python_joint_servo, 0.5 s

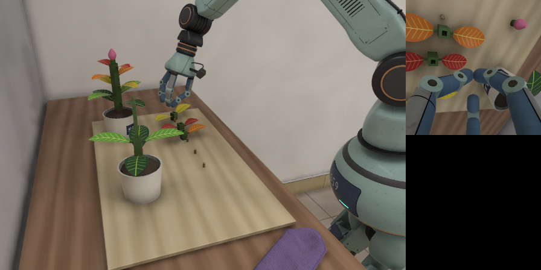R joints 37 32 92 36 46 -67, 501 -279 130, 33 18 -93, 93 7 35, 20, tips 0 -9 147, 7 4 147, -32 18 147. Torso joints 278. Base. Camera 496 677 499, -9 -89 -45, -100 10 0
arm.servo_j([0.649, 0.556, 1.606, 0.620, 0.806, -1.168])
arm.gripper.move(0.020)
arm.move_thumb(0.000, -0.009, 0.147)
arm.move_index(0.007, 0.004, 0.147)
arm.move_middle(-0.032, 0.018, 0.147)
torso.move(0.278)
base.move(0.000, 0.000, 0.000)

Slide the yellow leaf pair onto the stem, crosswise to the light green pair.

arm.servo_j([0.809, 0.785, 1.264, 0.535, 1.040, -1.378])
arm.move_thumb(0.000, -0.008, 0.147)
arm.move_middle(-0.033, 0.019, 0.147)
